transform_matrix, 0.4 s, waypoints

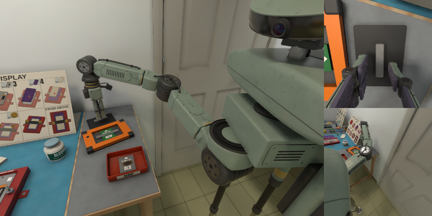R 728 -365 57, -1 1 -100, 52 -85 -1, 34. Base. Camera 428 306 495, -3 -85 -52, -100 2 1
matrix: 0.854 0.521 -0.009 0.728 0.521 -0.854 0.008 -0.365 -0.003 -0.011 -1.000 0.057; gripper: 0.034
base: 0.000 0.000 0.000

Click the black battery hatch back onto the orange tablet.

matrix: 0.854 0.521 -0.004 0.729 0.521 -0.854 0.001 -0.367 -0.003 -0.003 -1.000 0.028
